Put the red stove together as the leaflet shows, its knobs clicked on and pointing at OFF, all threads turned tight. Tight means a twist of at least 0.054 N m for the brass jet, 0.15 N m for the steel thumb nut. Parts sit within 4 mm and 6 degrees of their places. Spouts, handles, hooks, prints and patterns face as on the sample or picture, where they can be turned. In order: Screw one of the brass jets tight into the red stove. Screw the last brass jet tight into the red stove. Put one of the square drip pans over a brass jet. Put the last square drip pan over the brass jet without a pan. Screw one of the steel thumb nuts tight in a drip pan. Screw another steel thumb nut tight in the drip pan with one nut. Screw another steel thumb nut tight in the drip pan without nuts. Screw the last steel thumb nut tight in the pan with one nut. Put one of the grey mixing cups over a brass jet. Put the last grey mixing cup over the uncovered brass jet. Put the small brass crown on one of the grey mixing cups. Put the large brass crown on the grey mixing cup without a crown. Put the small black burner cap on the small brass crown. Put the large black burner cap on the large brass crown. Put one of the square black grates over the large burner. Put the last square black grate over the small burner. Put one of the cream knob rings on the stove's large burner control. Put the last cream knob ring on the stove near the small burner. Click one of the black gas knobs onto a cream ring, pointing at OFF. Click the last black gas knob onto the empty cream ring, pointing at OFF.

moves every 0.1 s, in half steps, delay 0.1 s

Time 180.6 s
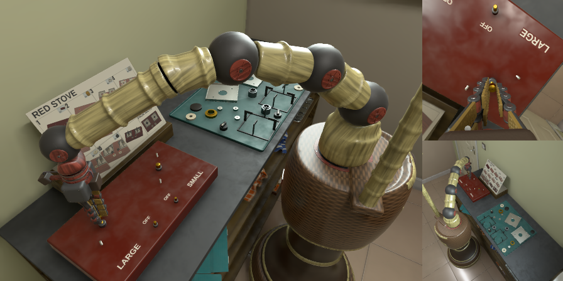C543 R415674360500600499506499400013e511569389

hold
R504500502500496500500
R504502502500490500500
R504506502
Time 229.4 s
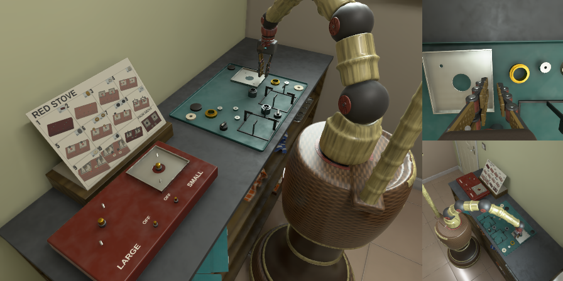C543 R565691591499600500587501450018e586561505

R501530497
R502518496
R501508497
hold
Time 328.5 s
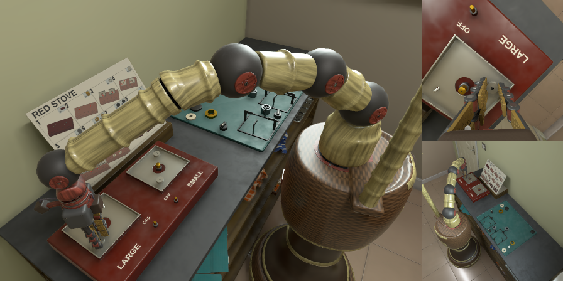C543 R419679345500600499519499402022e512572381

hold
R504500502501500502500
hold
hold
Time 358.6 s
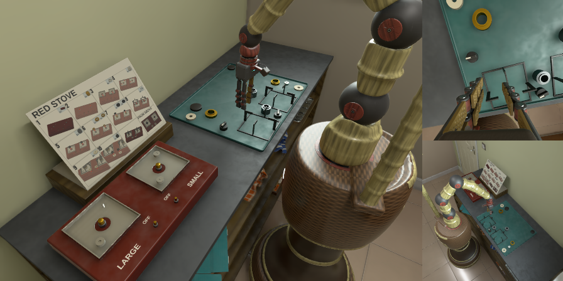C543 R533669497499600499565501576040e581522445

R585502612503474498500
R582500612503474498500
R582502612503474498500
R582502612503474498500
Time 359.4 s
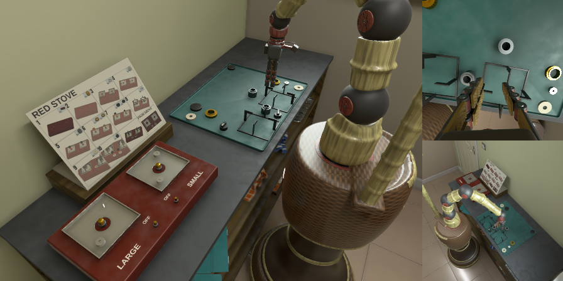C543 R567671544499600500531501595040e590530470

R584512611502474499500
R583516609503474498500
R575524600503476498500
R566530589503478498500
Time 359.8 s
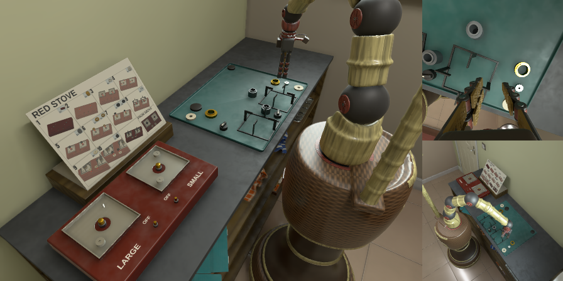C543 R585674567499600499512501599040e597539485

R551536567502482499500
R535536547504486500500
R519528524504492500500
R508518509502494499500
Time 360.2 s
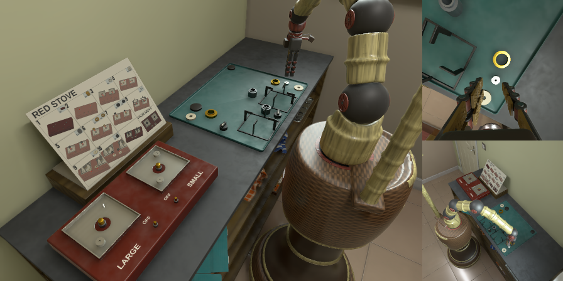C543 R596682582499600500499500600040e602549497

R502508503502498499500
hold
hold
hold
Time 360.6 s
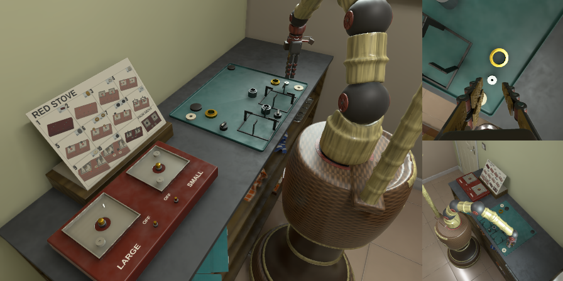C543 R597685583499600501496499600040e602552499

R501496497
hold
R500496496
R499496494
R499496494
hold
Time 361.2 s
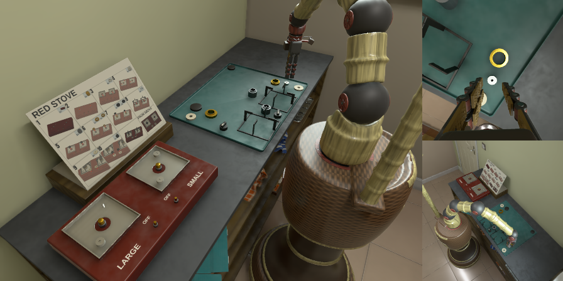C543 R596685583500600501496499600040e602551498

hold
hold
R501510497
R501522497
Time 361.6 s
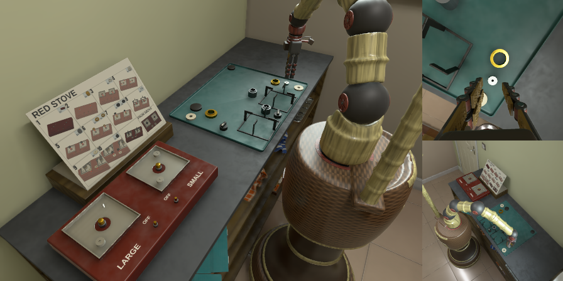C543 R596685583500600501496499600040e602551498

R501536497
R502536499
R501534497
R501526497
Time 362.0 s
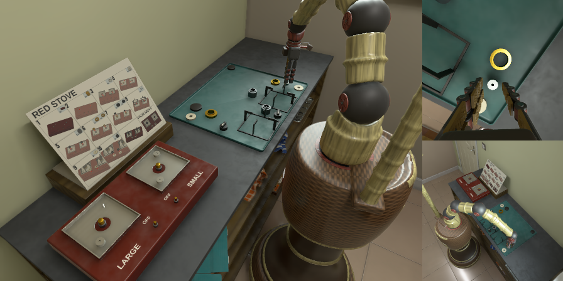C543 R596693583500600500497500600040e602555501

R501518497
R502510496
R502502496
R501498497
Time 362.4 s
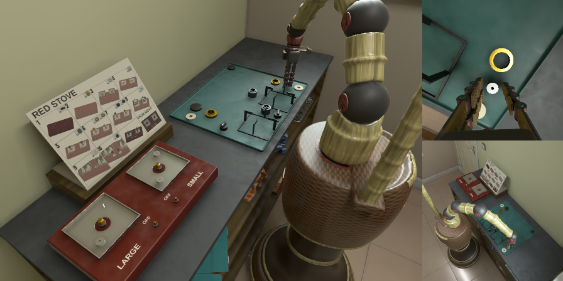C543 R596697583500600501497499600040e602558503

R501496497500500500471
R501496497
hold
hold
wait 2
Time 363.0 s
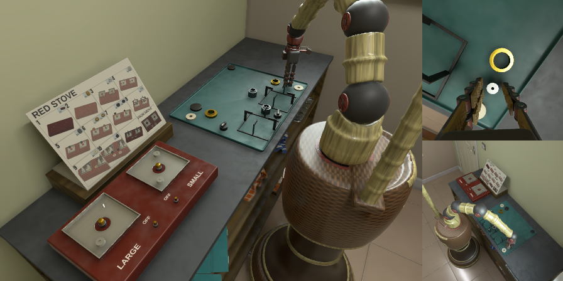C543 R596697583500600501497499600038e602558503

hold
hold
hold
hold
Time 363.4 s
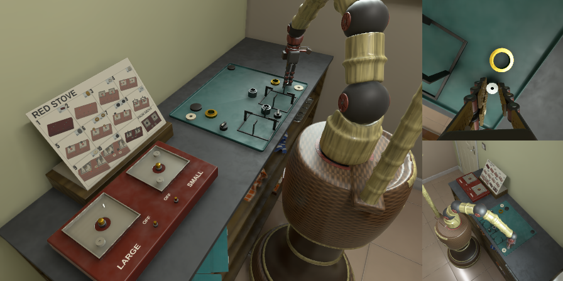C543 R596697583500600501497499600023e602558503

hold
hold
hold
hold
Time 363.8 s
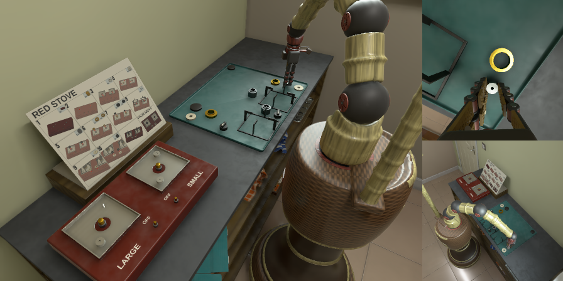C543 R596697583500600501497499600022e602558503

R501482497
R500464496500498500500
R498440485500492500500
R494426466500484500500
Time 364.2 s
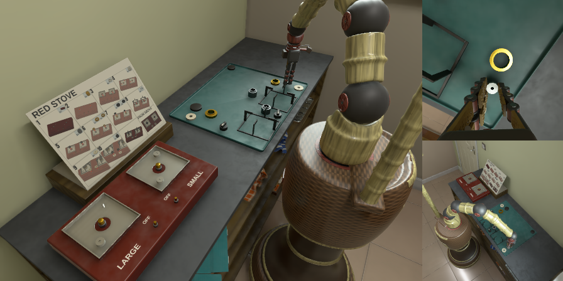C543 R596694582500600501496499600022e602556501

R482420434500472500500
R471426401500464500500
R464438380498460501500
R461446375498460501500
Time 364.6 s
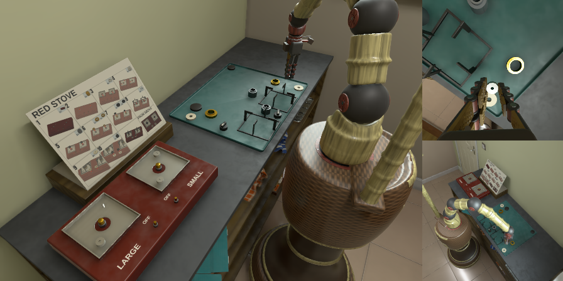C543 R592679570500600502478498598022e600542488

R457460372497460499500
R452472372497460499500
R449484370496458500500
R447490371497458502500
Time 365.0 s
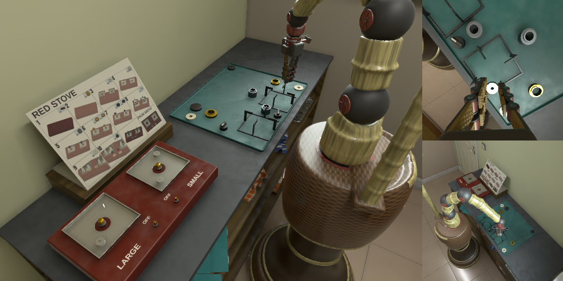C543 R583671543500600502451498587022e597528468

R444494370498458501500
R441494372498458501500
R437494374498458501500
R434494376497458502500
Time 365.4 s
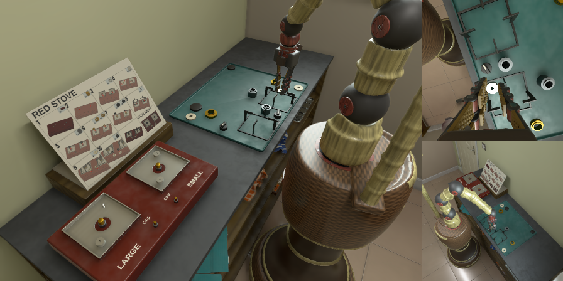C543 R571669517500600502427499568022e594522450

R432494377497456502500
R429494379497456502500
R425494382498456501500
R422494384497458502500
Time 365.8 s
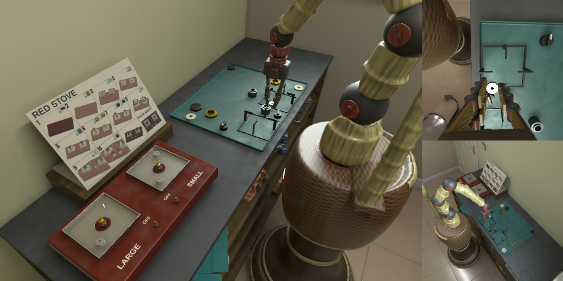C543 R557669491500600501410499543022e593518435

R418494386497458502500
R416494389497456502500
R413496391497456502500
R410494395497456502500
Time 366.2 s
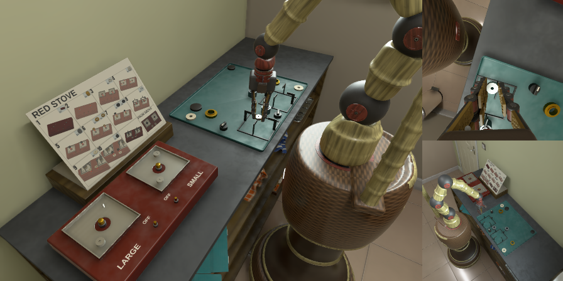C543 R540668467501600502401500513022e592517427

R405494398497456502500
R403494399495456503500
R400494401495456503500
R397494405497458502500
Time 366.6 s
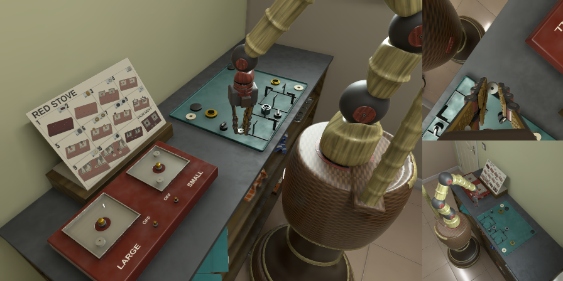C543 R520667445500600502402501481022e584518423

R395494409497458502500
R393494410497456502500
R391494414497456502500
R388494417497458502500
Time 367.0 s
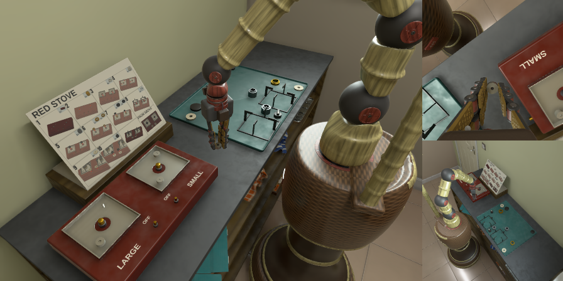C543 R498667425500600501413501452022e570521419

R385494419497458502500
R384494422499458503500
R381492424499458503500
R380494427498458504500
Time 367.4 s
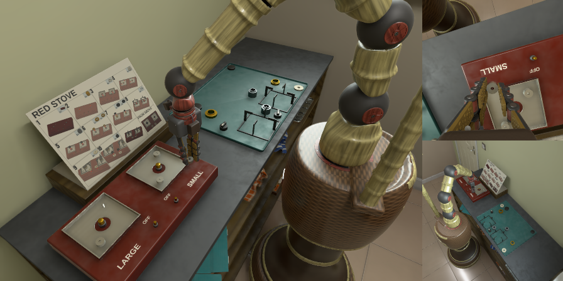C543 R474666408500600501431501427022e554527413

R378494431497458502500
R378494435498458501500
R376494436499460503500
R376496439498460504500
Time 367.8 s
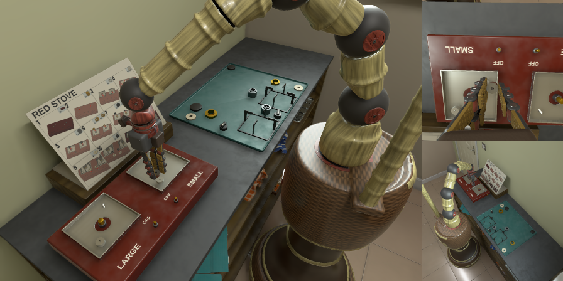C543 R449665393501600500456501410022e536538406

R381498445498462504500
R390502451498466504500
R405510461499470503500
R423518469499474503500
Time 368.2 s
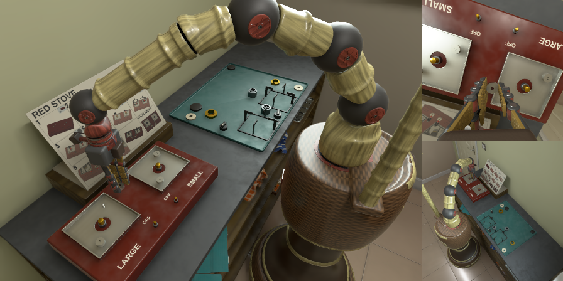C543 R424665381500600500482500402022e520554399

R448530479499480503500
R472534489499486503500
R491528496499492503500
R498514501
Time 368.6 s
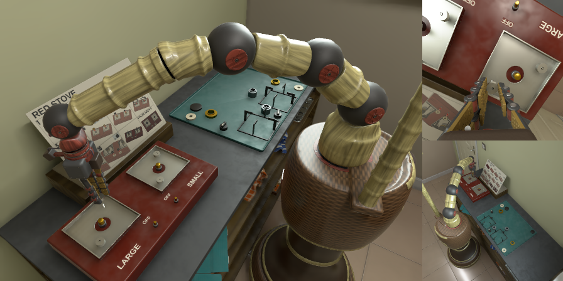C543 R412671376500600500498500400022e511568396

R501504502
hold
hold
hold
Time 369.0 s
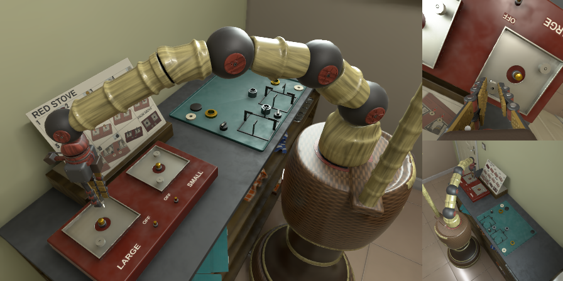C543 R411674375499600500499500400022e510569396

hold
hold
R506496503
R509496507
hold
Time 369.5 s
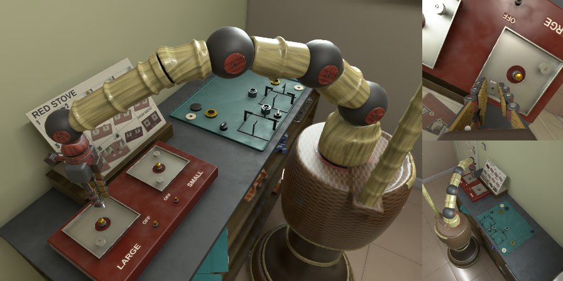C543 R411674376499600500499500400022e510569396

hold
hold
hold
R503498501500496500500
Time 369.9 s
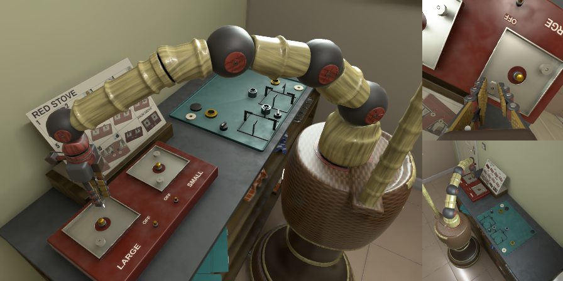C543 R412674376499600500499500400022e510568396

R501502502500492500500
R503506501
R503510501
R503510501
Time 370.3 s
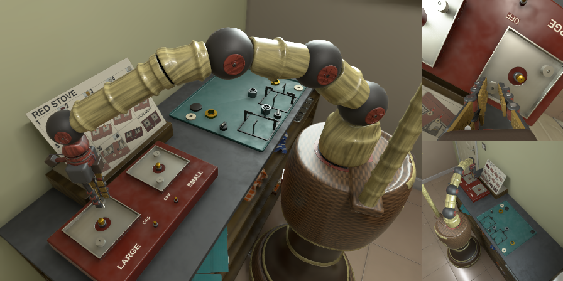C543 R411675376499600500502500400022e510569396

R504510502498498501500
R504508502
R504508502
R503504501
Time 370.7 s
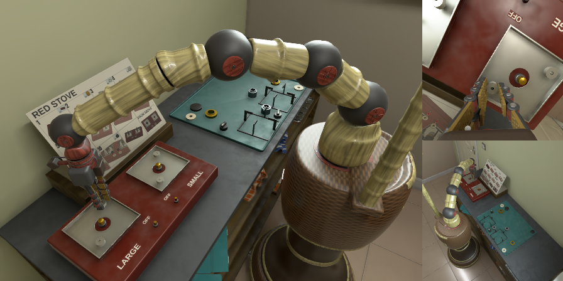C543 R411678376499600499503499400022e509571396

R503502501
R503500501
hold
hold
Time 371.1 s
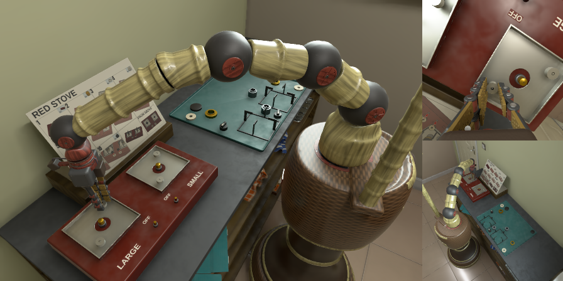C543 R411679376499600499503499400022e509571396

R503500501500548500500
R503500501500594500500
R503500501500616500500
R504498502500618500500
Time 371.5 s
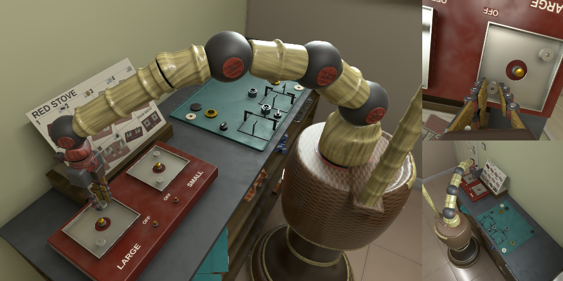C543 R411679376499600499461499408022e509572396

R504498502500618500500
R504498502500618500500
R504498502500618500500
R504498502500616500500
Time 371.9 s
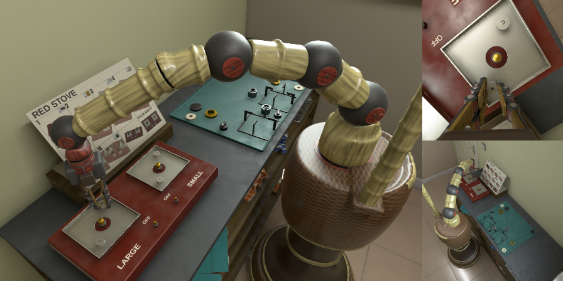C543 R411679376499600499405499469022e509571396

R505498501500616500500
R505498501500616500500
R505498501499616498500
R505498501500618500500
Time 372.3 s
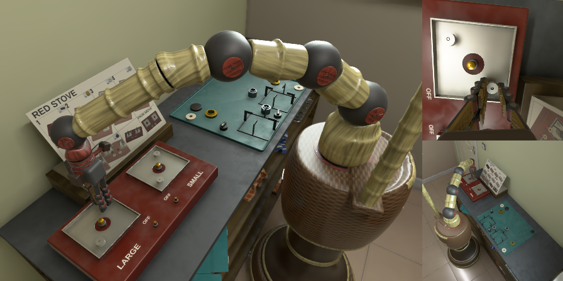C543 R411679376499600500414499550022e509571396

R505498501500618500500
R505498501499616498500
R505496501500616500500
R504496500500616500500
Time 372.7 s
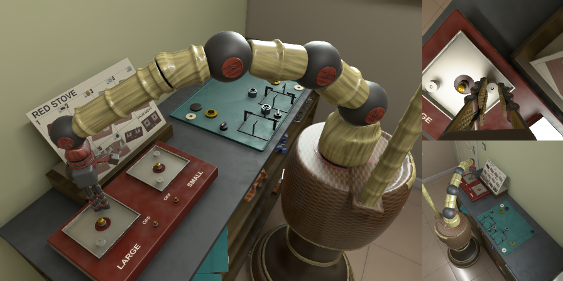C543 R411679376499600500481500598022e509571396

R504496500498616501500
R504496500498618501500
R504496500498618501500
R504496500498616501500
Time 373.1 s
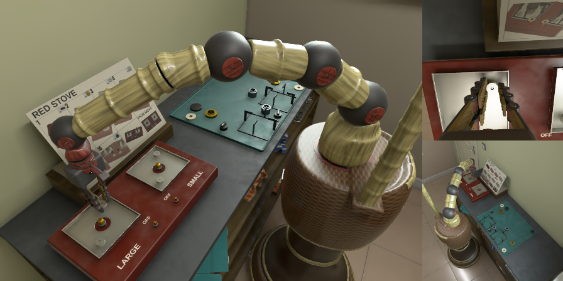C543 R411679376499600500562501579022e509571396

R503496501498616501500
R503496501498616501500
R503496501498618501500
R503496501500618500500
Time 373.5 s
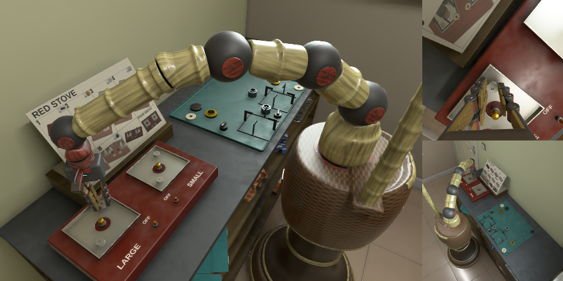C543 R411679376500600500600500506022e509571396

R503496501500616500500
R503496501501616502500
R503496501501616502500
R503496501501608502500
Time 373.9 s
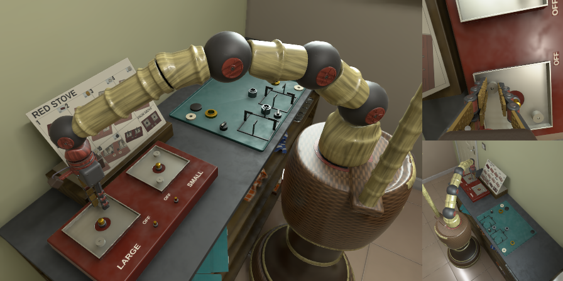C543 R411679376500600499570500429022e509572396

R503496501501570502500
hold
hold
R504496502501500502500
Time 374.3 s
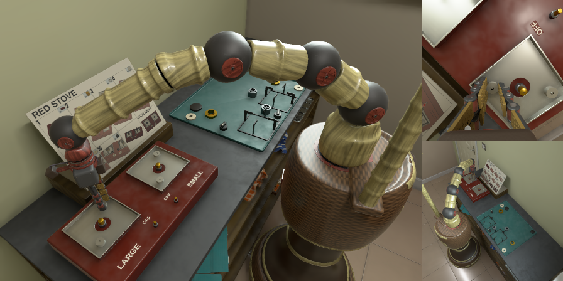C543 R411679376500600499536499407022e509571396

hold
R504496502500500500510
R504496502500500500509
hold
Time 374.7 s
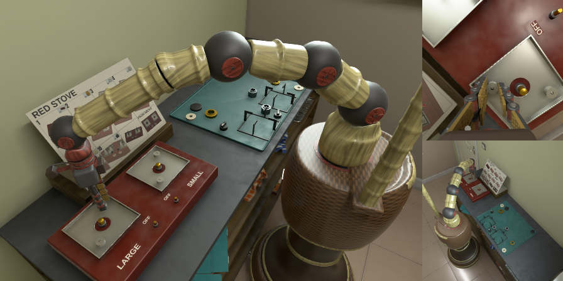C543 R411679376500600499536499407022e509571396

hold
hold
Re484512496
R503498501500492500506
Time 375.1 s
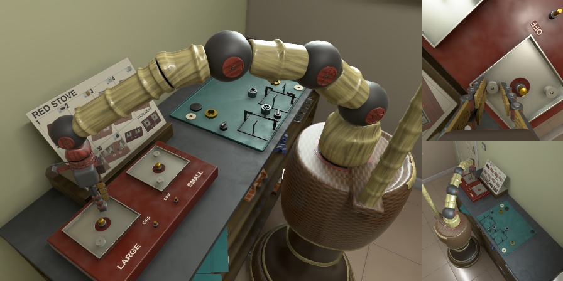C543 R411679376499600499536500407031e509571396

R501494502500454500500
R501488502500410500500
R503490501500388500500
R505492501500384500500
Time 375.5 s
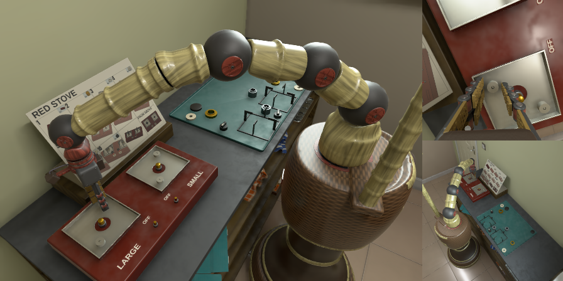C543 R411678376500600500571500430037e509571396

R505494501498382501500
R504494502498382501500
R504496502500384500500
R503496501500384500500
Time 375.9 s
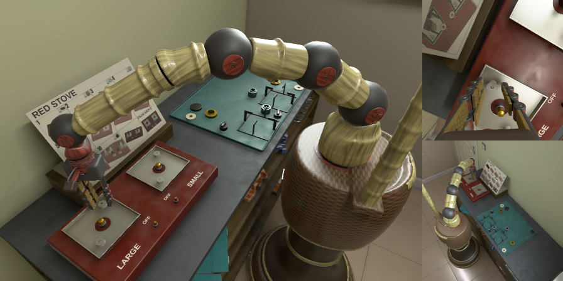C543 R412678376499600499600501508037e509570396

R502496499500384500500
R503496501500384500500
R504496502500384500500
R504496502500384500500
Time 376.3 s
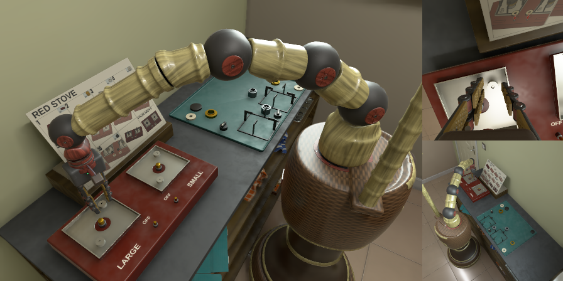C543 R411678376499600499560501580037e509570396

R504494502500384500500
R503494501500382500500
R503496501500382500500
R503496501500384500500
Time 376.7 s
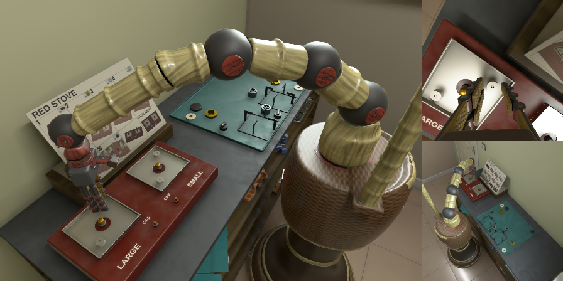C543 R411678376500600500479500598037e509570396

R504496502500384500500
R504496502500384500500
R504496502500384500500
R503496501498384501500
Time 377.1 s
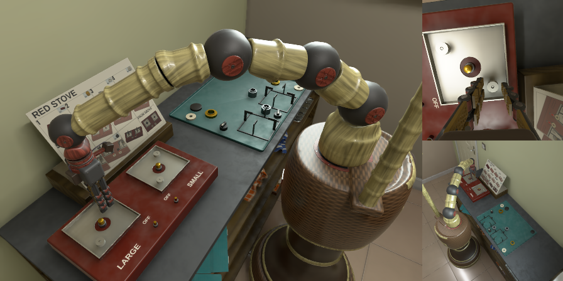C543 R411678376500600500413500549037e509570396

R503496501498384501500
R504496502500384500500
R504496502500384500500
R504496500500382500495
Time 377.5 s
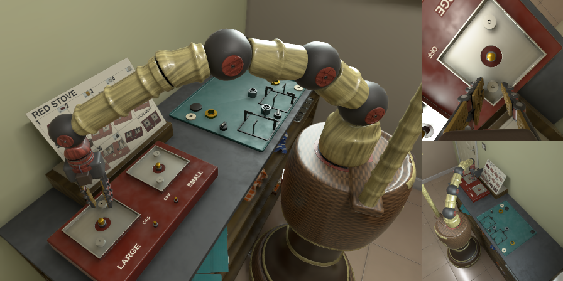C543 R411678376500600499405500467037e509570396

R503496501500382500500
R503496501500384500500
R503500501498384501500
R503502501498392501479
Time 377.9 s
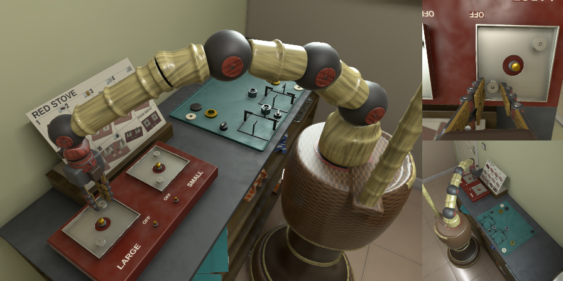C543 R411678376500600500462500407032e509571396

R504502502500430500500
hold
hold
hold
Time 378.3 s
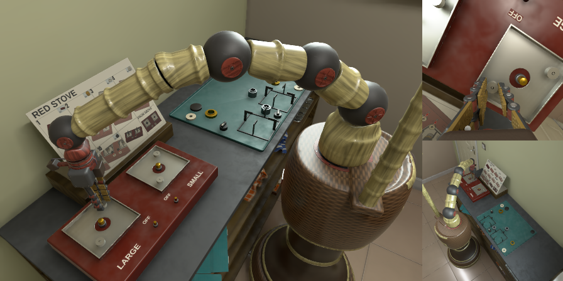C543 R411679376500600500503500400023e509571396

hold
hold
hold
R504496502500508500500
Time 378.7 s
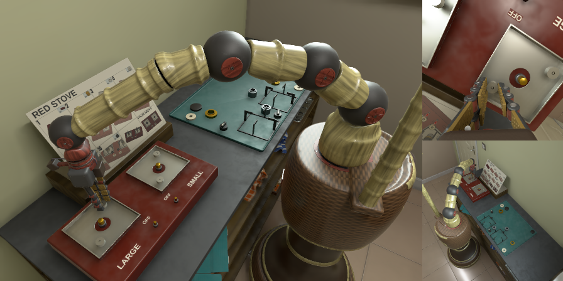C543 R411679376500600500503500400022e509571396

R504496502500546500500
R504496502501590502500
R505496501501612502500
R505496501500616500500
